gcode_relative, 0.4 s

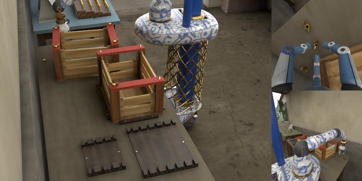R 677 -66 835, -1 0 -100, -46 89 1, 40, tips 0 -28 146, 24 14 147, -24 14 147. Base. Camera 766 2001 1953, -21 -78 -59, -96 26 0

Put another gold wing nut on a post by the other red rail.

G91 G1 X0.6 Y-0.9 Z-2.3 A-0.3 B0.0 C0.3 S39.8
